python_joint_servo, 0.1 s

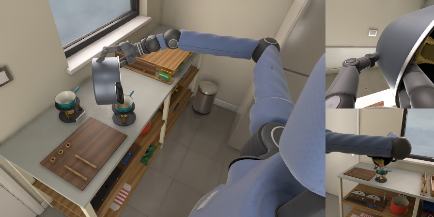R joints 95 75 -95 111 -20 12 -95, 860 -325 1281, 63 70 -33, -19 -27 -94, 0, tips 0 -10 175, 15 9 178, -15 9 178. Torso joints 786. Base. Camera 178 181 1825, 36 -59 -72, -80 -59 8
arm.servo_j([1.666, 1.315, -1.650, 1.935, -0.347, 0.212, -1.666])
arm.gripper.move(0.000)
arm.move_thumb(0.000, -0.010, 0.175)
arm.move_index(0.015, 0.009, 0.178)
arm.move_middle(-0.015, 0.009, 0.178)
torso.move(0.786)
base.move(0.000, 0.000, 0.000)

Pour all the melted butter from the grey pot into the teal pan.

arm.servo_j([1.658, 1.328, -1.646, 1.940, -0.330, 0.221, -1.664])
arm.move_thumb(0.000, 0.011, 0.165)
arm.move_index(0.015, -0.015, 0.165)
arm.move_middle(-0.015, -0.012, 0.167)
